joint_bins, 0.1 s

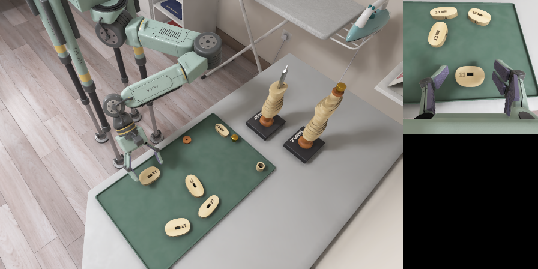R joints -33 92 100 136 135 89 -106, 653 -200 68, 64 -5 -77, -4 -100 4, 92. Torso joints 608. Base. Camera 1085 -377 937, -40 40 -83, 67 74 4

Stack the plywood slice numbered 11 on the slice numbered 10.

128 126 132 128 132 127 127 196 128 128 128 128
